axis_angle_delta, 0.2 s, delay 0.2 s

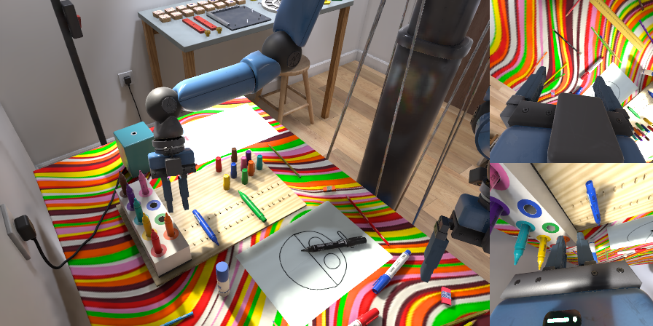R 596 -249 103, 32 39 -87, -84 53 -7, 23. L 508 281 249, 34 9 -94, 26 -97 0, 94. Base. Camera 905 205 711, -57 -47 -67, -64 77 0

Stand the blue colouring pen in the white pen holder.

right position: -1.3 1.6 -1.2; rotation: -0.84 0.46 0.29 17.9
left position: 0.0 0.0 0.0
base: 0.0 0.0 0.0
